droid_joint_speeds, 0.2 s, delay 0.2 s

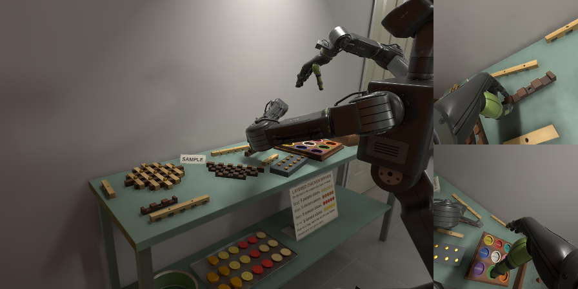R joints 117 36 -84 109 -97 93 -108, 463 -105 328, 1 0 -100, 100 0 1, 96, tips 15 -12 123, 21 106 124, 4 106 125, -13 107 122, -28 104 102. L joints 68 20 -72 87 32 -91 77, 586 83 55, 0 1 -100, -95 -31 0, 5, tips 15 -33 124, 15 -61 125, 6 -44 64, -10 -41 57, -22 -41 52. Torso joints 414. Base. Camera -297 968 484, 76 -57 -32, -60 -80 0

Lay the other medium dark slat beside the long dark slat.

[-0.01, 0.01, 0.00, 0.01, -0.01, -0.01, 0.00, 0.00, 0.000, 0.000, 0.000, 0.000, 0.000, 0.000, 0.000, 0.000, 0.000, 0.000, 0.000, 0.000, 0.000, 0.000, 0.000, 0.00, 0.40, 0.06, 0.18, 0.34, 0.50, -0.70, 1.00, 0.000, 0.000, 0.000, 0.000, 0.000, 0.000, 0.000, 0.000, 0.000, -0.002, -0.006, -0.003, 0.000, 0.000, 0.000, 0.004, 0.000, 0.000, 0.00]
